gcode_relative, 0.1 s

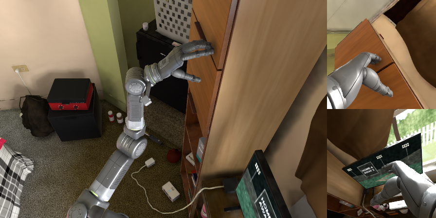R 391 -191 441, 60 66 -45, 75 -66 2, 96, tips 15 -12 123, 21 106 124, 4 106 125, -13 107 122, -28 104 102. L 620 277 730, 89 -40 -21, -19 9 -98, 96, tips 15 12 123, 21 -105 124, 4 -105 126, -13 -107 122, -28 -104 102. Camera 225 -196 1253, 30 56 -77, 88 -48 -1

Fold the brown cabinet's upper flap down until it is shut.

T2 G91 G1 X-15.9 Y5.7 Z-3.8
T2 M100 (middle) -0.3 -1.4 0.0
